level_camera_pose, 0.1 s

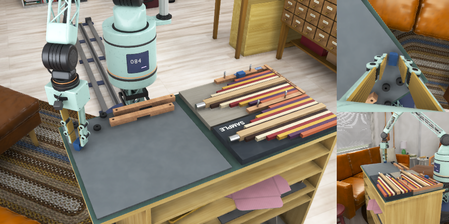R -336 866 966, 0 100 0, -94 0 34, 37. Camera 927, 0 61 79, 100 0 0
R416716491500600500406500534037

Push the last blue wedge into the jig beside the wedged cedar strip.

R416718491499600500406499534014
